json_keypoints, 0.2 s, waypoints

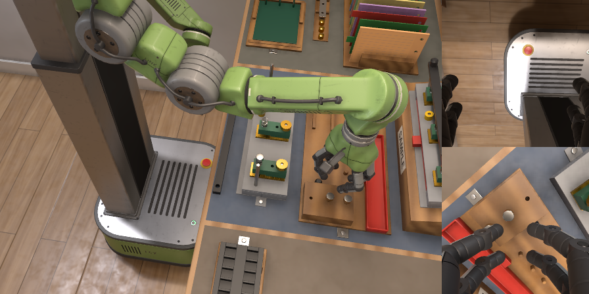R 515 -263 915, -2 1 -100, -81 59 2, 26, tips 18 -21 146, 18 21 146, -18 21 146, -18 -21 146. L 127 179 603, 0 0 -100, 0 -100 0, 126, tips 18 74 147, 18 -74 147, -18 -74 147, -18 74 147. Base. Camera 357 -750 1692, -10 55 -83, 99 17 -1
{"right": {"points": [516.8, -264.2, 1035.4, 533.6, -276.9, 915.0, 496.2, -249.9, 915.8], "thumb": [18.2, -20.8, 146.3], "index": [18.4, 21.3, 146.2], "middle": [-18.4, 20.8, 146.2], "ring": [-18.4, -20.8, 146.5]}, "left": {"points": [127.0, 179.2, 722.6, 126.9, 106.2, 602.5, 126.8, 252.3, 602.6], "thumb": [18.4, 74.0, 146.6], "index": [18.4, -74.1, 146.5], "middle": [-18.4, -74.1, 146.5], "ring": [-18.4, 74.1, 146.5]}, "base": [0.0, 0.0, 0.000]}

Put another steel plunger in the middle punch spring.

{"right": {"points": [548.2, -273.1, 1024.2, 566.2, -287.8, 904.3, 530.3, -258.4, 904.2], "thumb": [18.2, -21.4, 146.2], "index": [18.4, 21.4, 145.8], "middle": [-18.4, 20.6, 146.1], "ring": [-18.4, -20.5, 146.6]}, "left": {"points": [126.9, 179.3, 722.4, 126.8, 106.2, 602.5, 126.8, 252.3, 602.4]}}
